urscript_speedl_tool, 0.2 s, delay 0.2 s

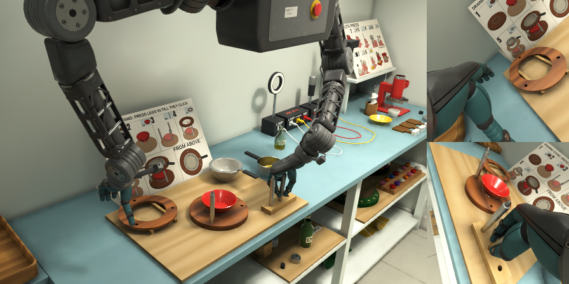R 235 693 1150, 0 100 -1, -99 0 12, 8, tips 15 32 124, 24 53 126, 7 58 126, -10 40 66. L -237 618 919, 0 100 0, 54 0 -84, 96, tips 15 26 115, 21 -120 115, 4 -120 117, -13 -121 113. Base. Camera 1538, 1 41 91, 100 -2 0

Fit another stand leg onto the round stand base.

speedl(in_tool([0.000, 0.000, -0.043, 0.00, 0.00, 0.00]), a=5) # right
rq_move(255) # right
set_thumb([0.000, -0.006, 0.003]) # right
set_index([-0.001, -0.005, 0.000]) # right
set_middle([0.000, 0.000, 0.000]) # right
set_ring([0.000, 0.000, -0.014]) # right
speedl(in_tool([0.000, 0.000, 0.000, 0.00, 0.00, 0.00]), a=5) # left
rq_move(0) # left
set_thumb([0.000, 0.000, 0.000]) # left
set_index([0.000, 0.000, 0.000]) # left
set_middle([0.000, 0.000, 0.000]) # left
set_ring([0.000, 0.000, 0.000]) # left
set_base([0.000, 0.000, 0.00])
